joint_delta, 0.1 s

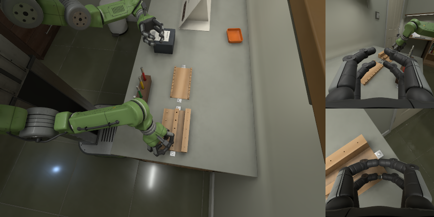R joints -10 -13 33 78 130 94 -69, 536 -208 43, 38 -30 -87, -62 -79 0, 0, tips 18 -8 130, 18 5 130, -18 12 131, -18 -12 131. L joints 45 -15 57 33 135 -132 34, 477 251 190, 49 -87 0, -87 -49 0, 18, tips 18 17 147, 18 -17 147, -18 -17 147, -18 17 146. Torso joints 778. Base. Camera 561 -295 716, -7 37 -93, 100 6 -5

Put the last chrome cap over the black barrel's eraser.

R491484555528461589445500t500502499i500497498m500497498r500503498 L500500500500500500500499t500500500i500500500m500500500r500500500 B500500500
